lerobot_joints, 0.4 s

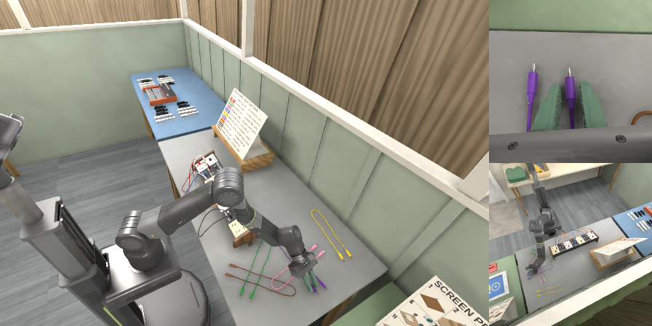R joints 26 63 77 -76 38 -61, 621 -436 16, 10 -71 -70, -99 -14 0, 21. Torso joints 461. Base. Camera 164 -660 1012, 37 66 -65, 88 -47 2
{"j1.pos": 25.8, "j2.pos": 63.2, "j3.pos": 76.6, "j4.pos": -76.3, "j5.pos": 37.7, "j6.pos": -61.0, "grip.pos": 19, "t1.pos": 460.6, "forward.pos": 0.0, "left.pos": 0.0, "turn_left.pos": 0.0}

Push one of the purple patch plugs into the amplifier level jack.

{"j1.pos": 26.0, "j2.pos": 63.1, "j3.pos": 76.8, "j4.pos": -76.9, "j5.pos": 37.4, "j6.pos": -60.4, "grip.pos": 4, "t1.pos": 460.5, "forward.pos": 0.1, "left.pos": 0.1, "turn_left.pos": 0.0}
